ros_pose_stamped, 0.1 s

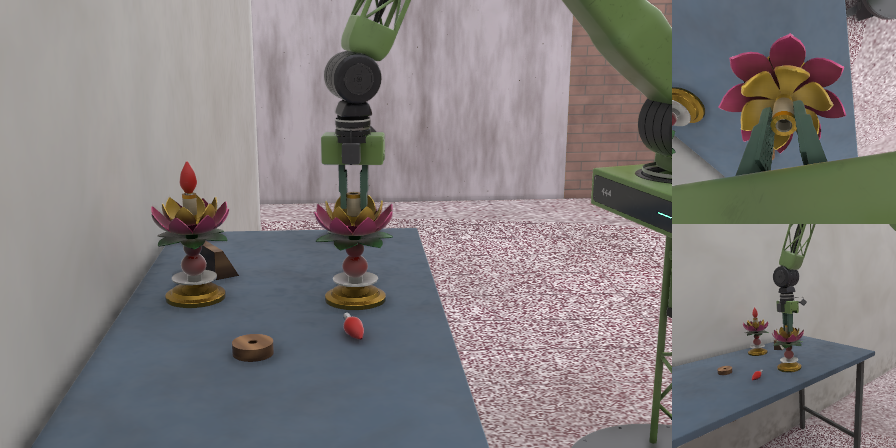R 743 -12 938, 0 0 -100, -93 38 0, 25. Base. Camera 1171 1495 1333, -24 -93 -26, -97 26 -2
pose: {position: {x: 0.7428, y: -0.0122, z: 0.9379}, orientation: {x: -0.559, y: 0.829, z: 0.000, w: 0.001}}
gripper: {position: 0.0249}
base: {forward: 0.0000, left: 0.0000, turn_left: 0.000}

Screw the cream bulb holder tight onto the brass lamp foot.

pose: {position: {x: 0.7428, y: -0.0121, z: 0.9350}, orientation: {x: -0.407, y: 0.914, z: 0.000, w: 0.001}}
gripper: {position: 0.0212}
